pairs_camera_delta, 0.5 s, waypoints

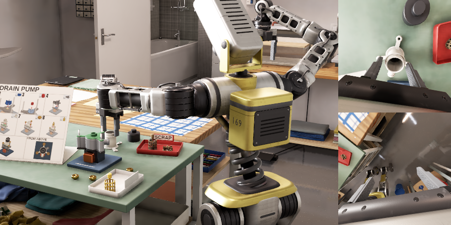R 377 -223 2045, 0 96 27, 88 -13 46, 110. L -241 79 2044, 0 96 27, 79 17 -58, 60. Base. Camera 704, 0 -96 -27

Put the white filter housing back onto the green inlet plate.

L: position x=+0 y=-17 z=-5 grip=-25 | base forward=+0 left=+0 turn_left=+0.0
